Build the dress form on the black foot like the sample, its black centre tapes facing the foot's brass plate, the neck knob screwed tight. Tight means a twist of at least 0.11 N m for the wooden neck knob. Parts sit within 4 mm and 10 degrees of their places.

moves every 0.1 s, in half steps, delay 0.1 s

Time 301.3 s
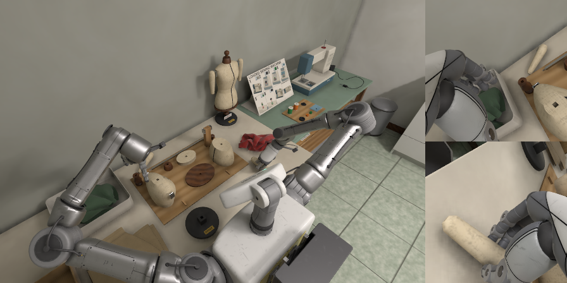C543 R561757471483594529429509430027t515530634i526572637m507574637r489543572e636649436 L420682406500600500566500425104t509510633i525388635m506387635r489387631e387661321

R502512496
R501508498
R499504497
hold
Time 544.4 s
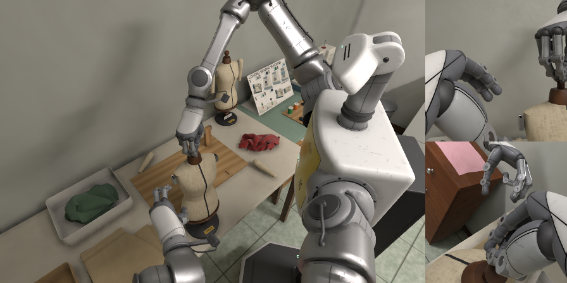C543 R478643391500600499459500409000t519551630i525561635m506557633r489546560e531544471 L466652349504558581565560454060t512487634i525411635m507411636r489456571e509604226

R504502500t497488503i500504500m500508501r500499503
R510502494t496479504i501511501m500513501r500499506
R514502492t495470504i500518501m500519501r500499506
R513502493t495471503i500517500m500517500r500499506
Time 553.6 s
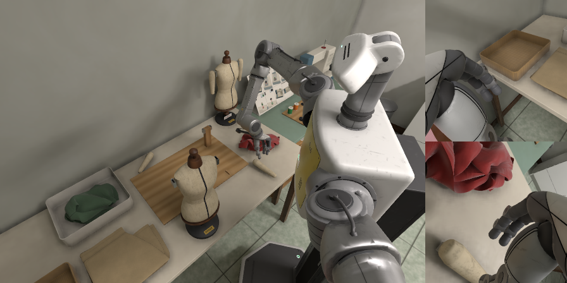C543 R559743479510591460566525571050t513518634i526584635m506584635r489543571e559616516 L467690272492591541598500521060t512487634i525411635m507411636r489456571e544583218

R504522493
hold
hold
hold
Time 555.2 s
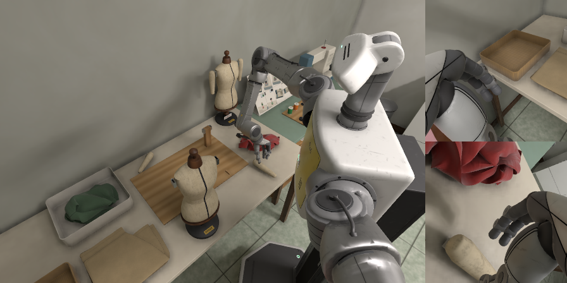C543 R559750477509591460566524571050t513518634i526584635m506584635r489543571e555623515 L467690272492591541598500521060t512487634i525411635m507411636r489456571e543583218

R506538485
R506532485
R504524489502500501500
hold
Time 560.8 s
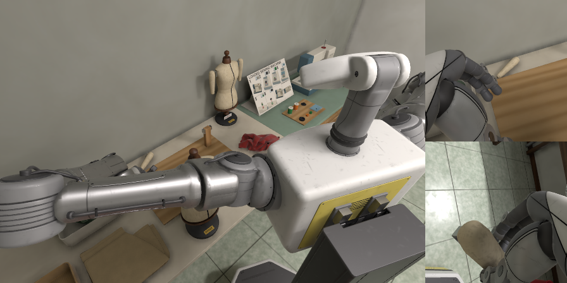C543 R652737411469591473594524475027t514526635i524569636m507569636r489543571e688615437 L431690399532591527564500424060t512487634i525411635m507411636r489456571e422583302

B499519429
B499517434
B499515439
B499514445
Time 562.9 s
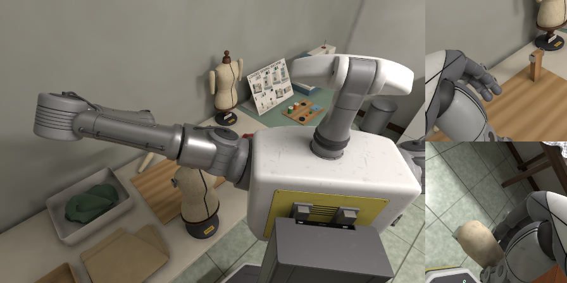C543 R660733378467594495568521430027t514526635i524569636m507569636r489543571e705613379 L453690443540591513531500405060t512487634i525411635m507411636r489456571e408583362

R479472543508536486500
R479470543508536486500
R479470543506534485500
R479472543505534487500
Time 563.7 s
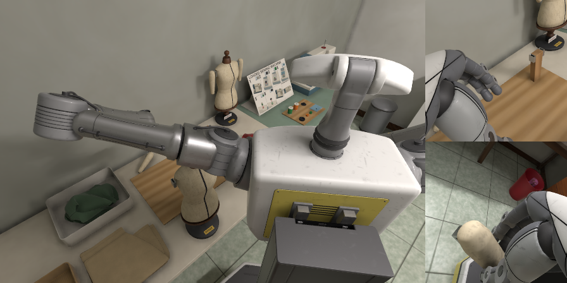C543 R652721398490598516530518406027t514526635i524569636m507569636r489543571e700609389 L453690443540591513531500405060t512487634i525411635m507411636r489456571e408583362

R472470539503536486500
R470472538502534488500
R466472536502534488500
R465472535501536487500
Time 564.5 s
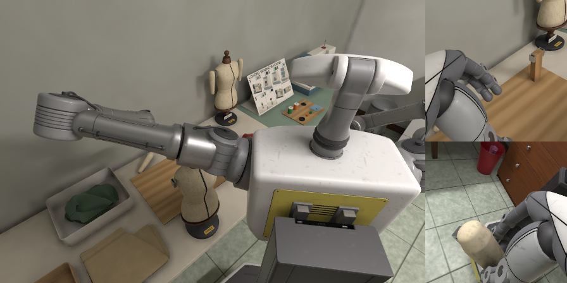C543 R639710414519597514483517403027t514526635i524569636m507569636r489543571e691608403 L452690443540591513531500405060t512487634i525411635m507411636r489456571e408583361

R455474528494536490500e465496538
R454474525492536489500
R452472521492536489500
R450474520491536491500
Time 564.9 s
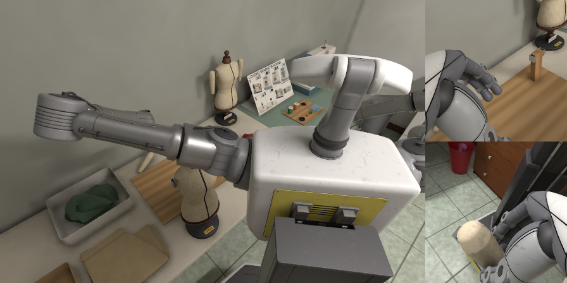C543 R630704420530595503460516410027t514526635i524569636m507569636r489543571e684608410 L452690443540591513531500405060t512487634i525411635m507411636r489456571e408583361

R450474520490536492500
R450474520490536492500
R451474519490536492500
R451476519490534492500
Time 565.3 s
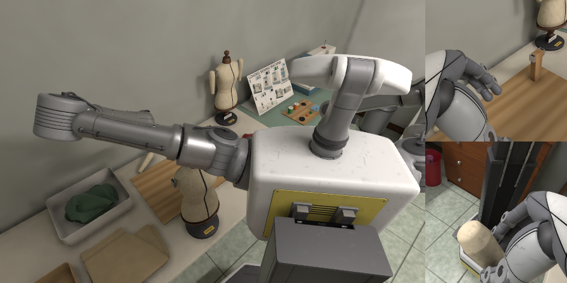C543 R619699424535593488439513422027t514526635i524569636m507569636r489543571e678608416 L452690443540591513531500405060t512487634i525411635m507411636r489456571e408583361

R449476518489536492500
R447474517489536492500
R447474517490536492500
R447474514489536494500
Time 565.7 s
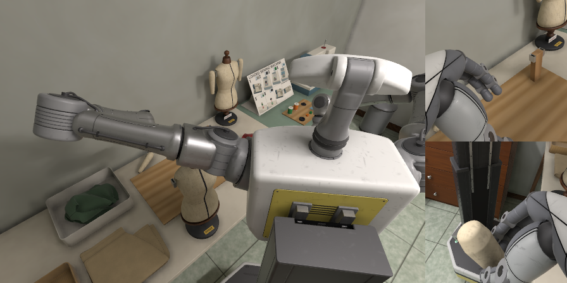C543 R608694428536589471422512439027t514526635i524569636m507569636r489543571e672609421 L452690443540591513531500405060t512487634i525411635m507411636r489456571e408583361

R445476513489536494500
R444476510487536495500
R444474510487536495500
R441474508488536498500
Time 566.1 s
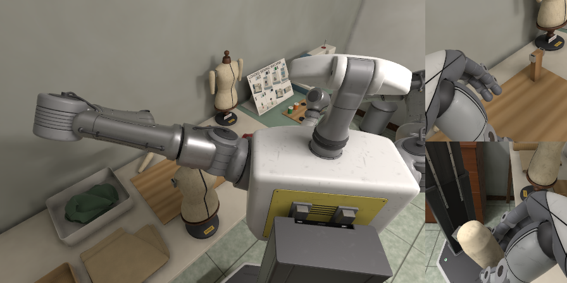C543 R596688431531584455409512460027t514526635i524569636m507569636r489543571e668610424 L452690443540591513531500405060t512487634i525411635m507411636r489456571e408583361

R439474508488536498500
R437476502487536499500
R435476498488536500500
R432478495487536502500
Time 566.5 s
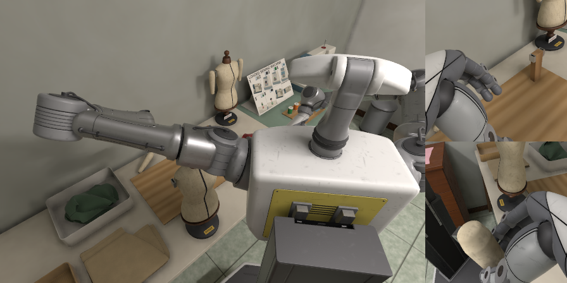C543 R583683432519578440402511483027t514526635i524569636m507569635r489543571e664611426 L452690443540591513531500405060t512487634i525411635m507411636r489456571e408583361

R429478493486536504500
R426478489485536506500
R424476485486536508500
R423478483485536510500
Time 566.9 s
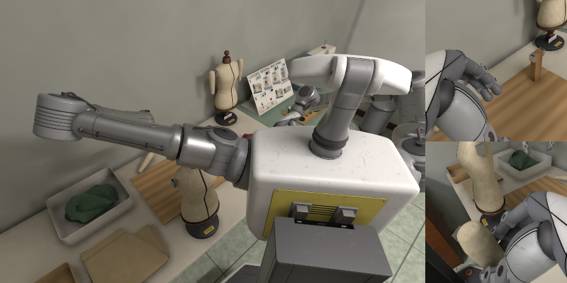C543 R567678431502572430401510507027t514525635i524569636m507569635r489543571e662613428 L452690443540591513531500405060t512487634i525411635m507411636r489456571e408583361

R422480480487536511500
R418478478487536511500
R418478478487536511500
R419480476487536511500
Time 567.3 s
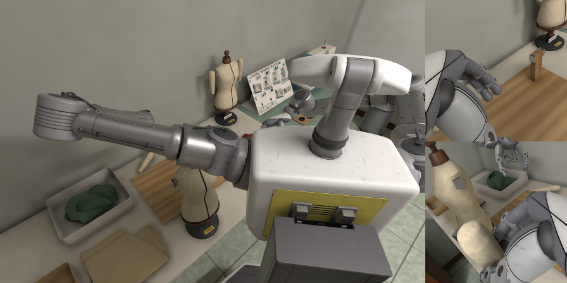C543 R549674428479564426405505531027t514525635i524569636m507569635r489543571e661617428 L452690443540591513531500405060t512487634i525411635m507411636r489456571e408583361

R418480475486536513500e483522507
R416478474486536513500e470512513
R417480473487534511500e465512515
R417486468488532509500e460526515
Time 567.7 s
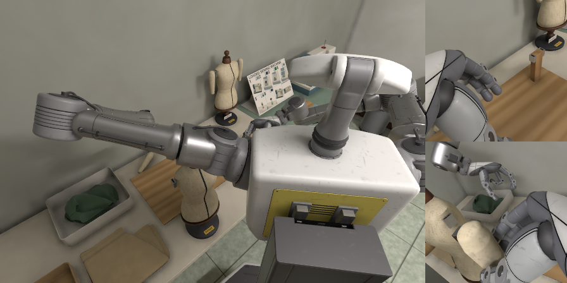C543 R531669424456553428415503553027t514525635i524569636m507569635r489543571e656620430 L452690443540591513531500405060t512487634i525411635m507411636r489456571e408583361

R423496462492524507500e454538513
R434506457
R450508461
R464510469502502501500
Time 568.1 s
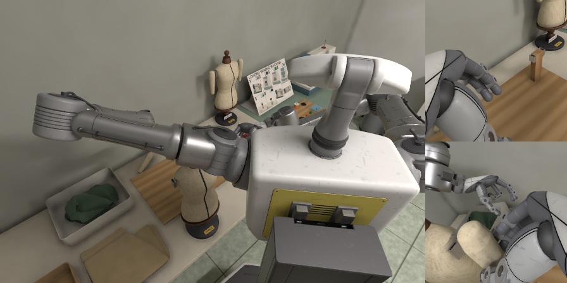C543 R514668418443547432425504565027t514525635i524569636m507569635r489543571e647625433 L452690443540591513531500405060t512487634i525411635m507411636r489456571e408583361

R483504481
R496500491
R502498496
hold
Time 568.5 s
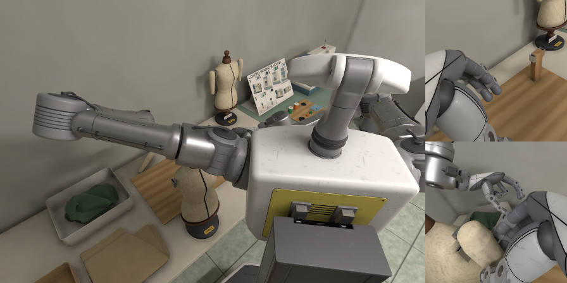C543 R509669414443547433425503566027t514525635i524569636m507569635r489543571e643628434 L452690443540591513531500405060t512487634i525411635m507411636r489456571e408583362

hold
hold
R502498496
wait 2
R494498490
R485500485499502497500
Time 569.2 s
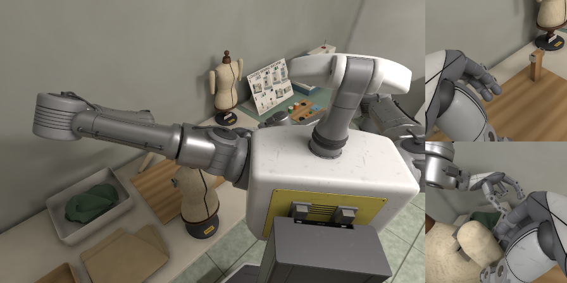C543 R509669414443547433425503566027t514525635i524569636m507569635r489543571e642628434 L452690443540591513531500405060t512487634i525411635m507411636r489456571e408583361

R478502481
R478502481502502496500
R481502480502502496500
R485502482
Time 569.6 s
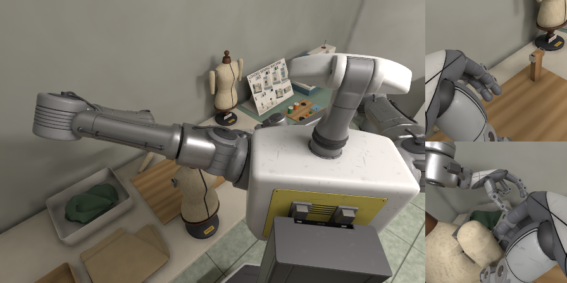C543 R505670412443548433426504567027t514525635i524569636m507569635r489543571e638628435 L452690443540591513531500405060t512487634i525411635m507411636r489456571e408583361

R491508488499502497500
R497510494
R499510497
R501510498
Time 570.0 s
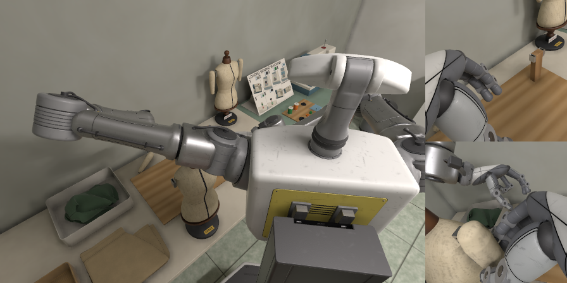C543 R502672409443549434427506568027t514525635i524569636m507569635r489543571e635628436 L452690443540591513531500405060t512487634i525411635m507411636r489456571e408583361

R502512496
R502512496
R502514496
R504516497
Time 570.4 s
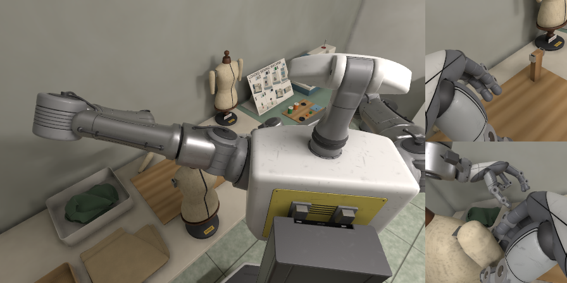C543 R502674409443549434427506568027t514525635i524569636m507569635r489543571e634631436 L452690443540591513531500405060t512487634i525411635m507411636r489456571e408583361

R503518499
R501518498
R502510496
hold
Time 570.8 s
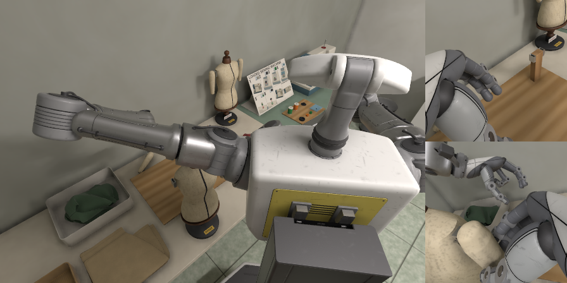C543 R502678410443549434427506568027t514525635i524569636m507569635r489543571e634634435 L452690443540591513531500405060t512487634i525411635m507411636r489456571e408583361

hold
R500500500500498500500
R496498503500494500500
R495498504502492501500
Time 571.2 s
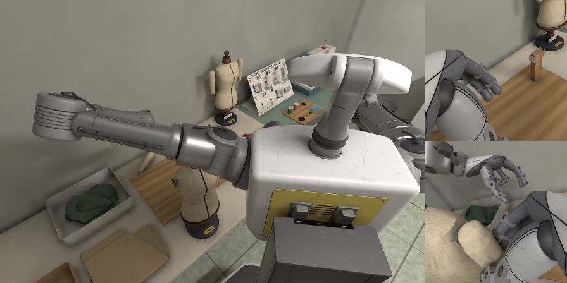C543 R502679410443549434426506567027t514525635i524569635m507569635r489543571e634635435 L452690443540591513531500405060t512487634i525411635m507411636r489456571e408583361

R497498505502492501500
R498500504500494500500
R498498504500496500500
R500498500
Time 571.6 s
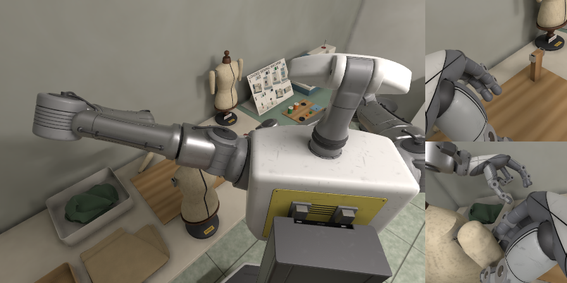C543 R501679411447549431423506563027t514525635i524569635m507569635r489543571e632633436 L452690443540591513531500405060t512487634i525411635m507411636r489456571e408583362

R501498498500498500500
hold
hold
R500500500500498500500
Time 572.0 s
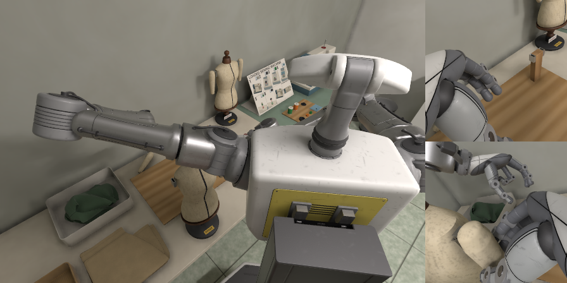C543 R501679411448549430422506562027t514525635i524569635m507569635r489543571e632632436 L452690443540591513531500405060t512487634i525411635m507411636r489456571e408583361

R499498502500496500500
R497498501500496500500
R498498499500496500500
hold
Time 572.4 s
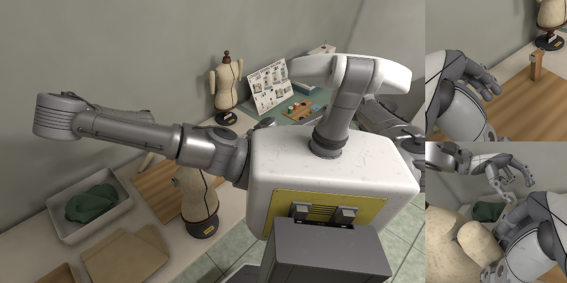C543 R500679412449549429421506561027t514525635i524569635m507569635r489543571e631632436 L452690443540591513531500405060t512487634i525411635m507411636r489456571e408583361

R501500498
hold
hold
hold
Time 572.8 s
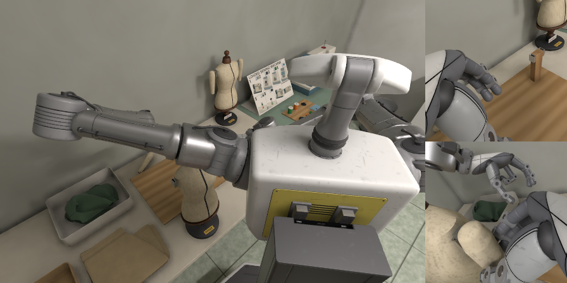C543 R500679412450548428420506560027t514525635i524568635m507569635r489543571e630631436 L452690443540591513531500405060t512487634i525411635m507411636r489456571e408583361

hold
Rt501505499i500501500m500501500 L481508510500494500500t500498500i501502500m500502500
Rt500502500i500501500m499500500 L460518524499488502500t501495500i501505500m500505500
R501498498t500499500m500499500 L439530537497482501500i500505500m500505500
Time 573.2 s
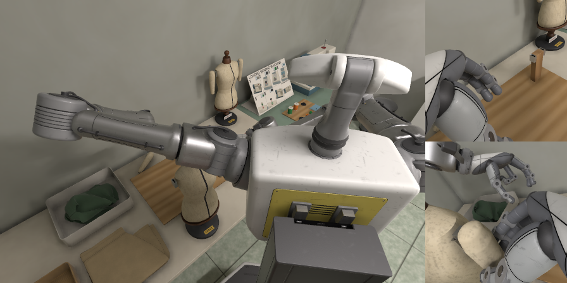C543 R500679412450548428420506560028t514525635i524569636m507570636r489543571e630631436 L451691444540591513532500405060t512487634i525411635m507411636r489456571e407583362

R504496502m500499500 L426536544497478501500t501496500i500505500m500506500
R515486515m501500500 L419538547497476501500t501496500i500505500m500505500
R527476531t500500499i500501500m500501500 L418536549497476501500
R539468544t500498500i500503500m500503500 L418536549499476502500t500498500m500502499
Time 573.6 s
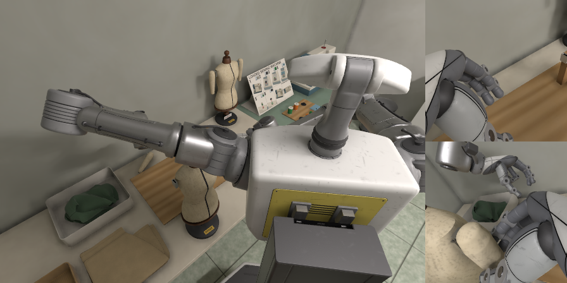C543 R501678413450549428420506560031t514523636i524570636m507571636r489543571e631630436 L436699453538591517545498411047t513481634i526418635m507419636r489456571e407586370

R550468555t499496499i500507499m500507499 L417536548498474504500t501489498i499505499m500506498r500500498
R561470554t499495499i501509500m500509499 L418538549498474504500t500499500i500501500m500499500r500501500
R573476549501502498500i501509500m500508500 L418540546496474503500m500498501r500500501
R587486536m500505500 L419544540497470501500t499504501r500500501
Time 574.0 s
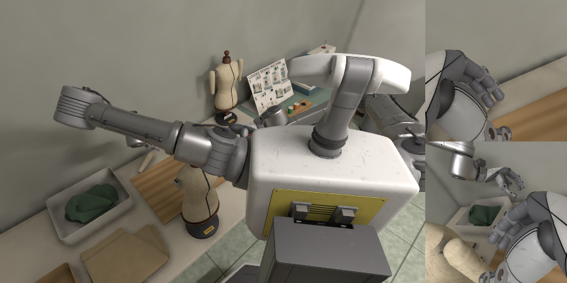C543 R510672424450549428420506560042t513519635i525577635m507578635r489543571e639622436 L419707464534592521560496420036t515474633i525422635m507423634r489457571e408591381

R599496523502504496500t500501500 L418548533496466503500i500499500
R606502515502506496500t500501500 L425556520496464503500e516546563
R608502511502506496500 L431558510496462503500e516550559
R607504513502506496500 L438560500496462503500e514554549
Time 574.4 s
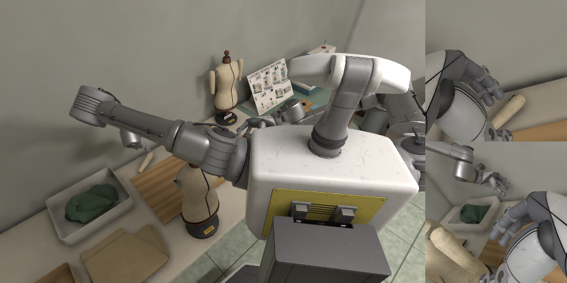C543 R529671431448551431423507563048t513519634i525582635m507582635r489543571e656616431 L402718472529592525576494435042t514478634i526420635m507420635r489457572e410599393

R607504513502506496500 L441562495495462504500e517556548
R605504512502506496500 L446566495495462504500e520562550
R604504514502506496500 L453568499496466503500e526568553
R604504514503504495500 L470570502499476502500e529568550
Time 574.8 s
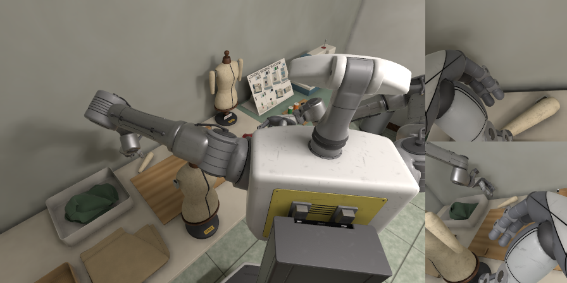C543 R551672434446553435426507567047t513519634i525583635m507582635r489543571e673612421 L389731472521593529590493458042t514478634i526420635m507420635r489457572e414609402

R604504514502504496500 L490568506499486502500e529570543
R606502515502506496500 L503556506e524562531
R607504513500506496500 L505542503e520548522
R607502513501506494500 L504520500
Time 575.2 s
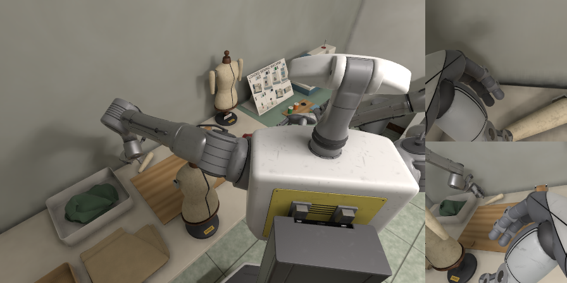C543 R572673437444555438430508570047t513519634i525583635m507582635r489543571e685608409 L385745474518594530595492468042t514478634i526420635m507420635r489457572e418622410

R605502512503506495500 L503506499
R604504514502506496500
R604504514502506496500
R605504517502504496500
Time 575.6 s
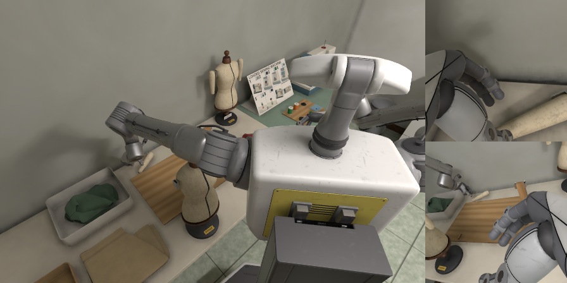C543 R594674440443558442434509574047t513519634i525583635m507582635r489543571e695603398 L385748474517594530595493469042t514478634i526420635m507420635r489457572e420626412

R606502515502504496500
R604504514500506496500
R604504514501506494500
R604504514503506495500
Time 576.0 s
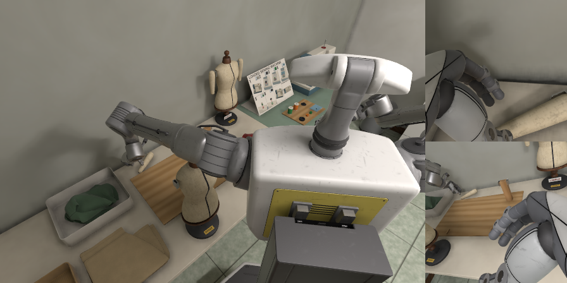C543 R615675444442560445437510577047t513519634i525583635m507582635r489543571e700601388 L385748474517594530595493469042t514478634i526420635m507420635r489457572e420626412

R601502512502506496500
R592502512502506496500
R581502510502504496500
R562502507501504498500e501500498
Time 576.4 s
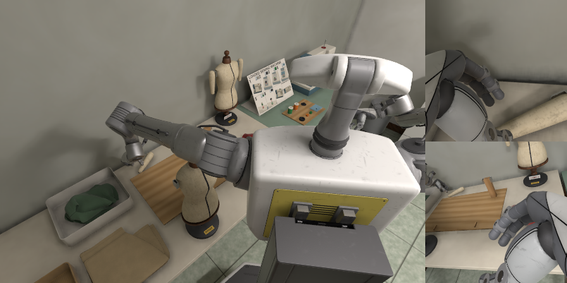C543 R635675447441563449441511580047t513519634i525583635m507582635r489543571e703600382 L385748474517594530595493469042t514478634i526420635m507420635r489457572e420626412

R547502505501502498500e499498502 L502498496
R527500501
R510498499
hold
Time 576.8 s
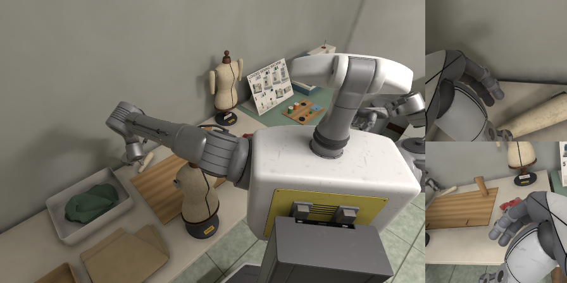C543 R646676449441564450443511581047t513519634i525583635m507582635r489543571e703600381 L385748474517594530595493469042t514478634i526420635m507420635r489457572e420626412

hold
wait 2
L502496496
hold
hold
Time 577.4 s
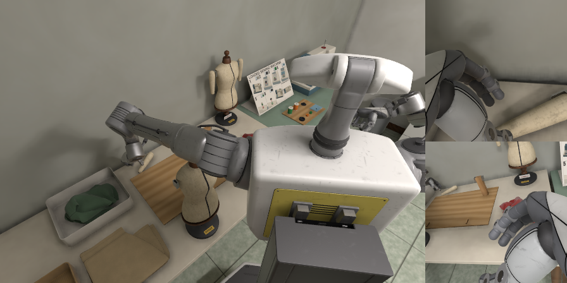C543 R646676449442564450442511581047t513519634i525583635m507582635r489543571e703600381 L385748474517594530595493469042t514478634i526420635m507420635r489457572e420626411

hold
L509516505
L513534514499502497500
L514544517500502496500
L511540517
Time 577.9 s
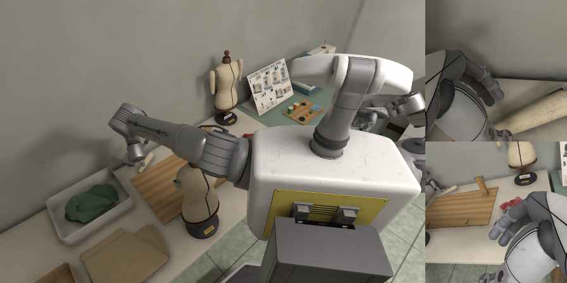C543 R646676449442564450442511581047t513519634i525583635m507582635r489543571e703600381 L387752475518594529594492468042t514478634i526420635m507420635r489457572e422629414

L510536510
L510528508
L505514503
L503504499
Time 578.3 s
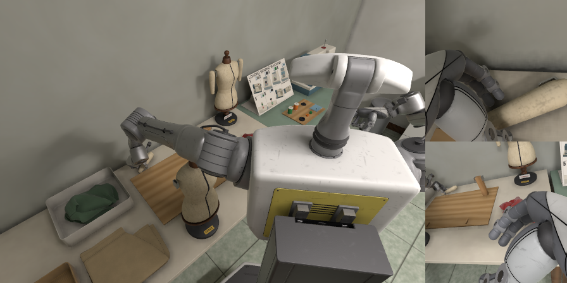C543 R646676449442564450442511581047t513519634i525583635m507582635r489543571e703600381 L388760479520594529594491468042t514478634i526420635m507420635r489457572e428638418

hold
hold
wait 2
L504496493
hold
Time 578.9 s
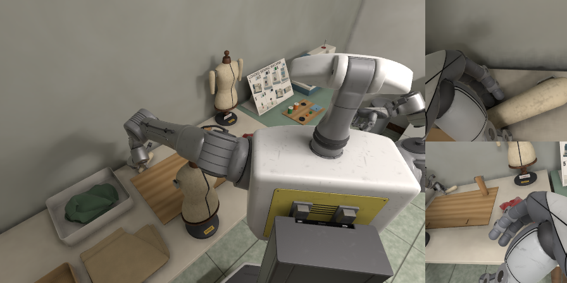C543 R646676449442564450442511581047t513519634i525583635m507582635r489543571e703600381 L388761479519594530594491468042t514478634i526420635m507420635r489457572e429639419

hold
hold
Lt502487500i500506501m500507501
hold
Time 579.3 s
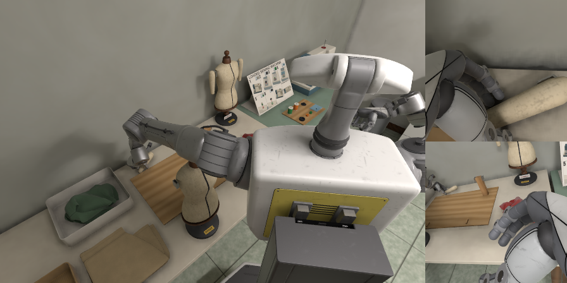C543 R646676449442564450442511581047t513519634i525583635m507582635r489543571e703600381 L389761479519594530594491468041t514478634i526420635m507420636r489457572e429639419

Li500507500m500508500
Li499509499m500508499
Lt501496500i499509499m499510498
Lt501492499i499508499
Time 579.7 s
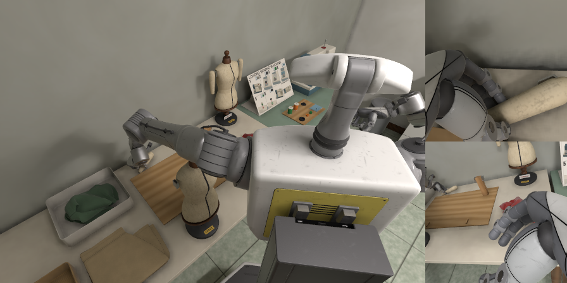C543 R646676449442564450442511581047t513519634i525583635m507582635r489543571e703600381 L389760479519594530594491468024t515469635i525429636m507429637r489457572e429639419

Lt502488498i499509498
Lt503484497i498510498
Lt503483496i498511497
Li498513496
hold
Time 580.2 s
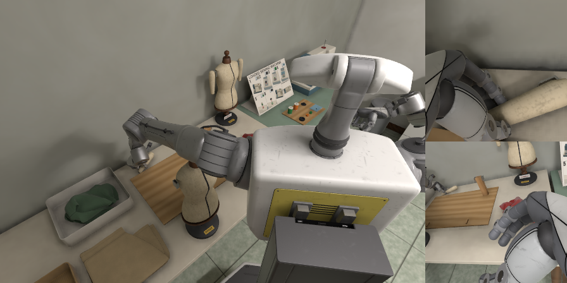C543 R646676449442564450442511581047t513519634i525583635m507582635r489543571e703600381 L388760479519594530594491468022t515469635i525430637m506430637r489457572e429639419

hold
L503474495
L503446495
L503422495
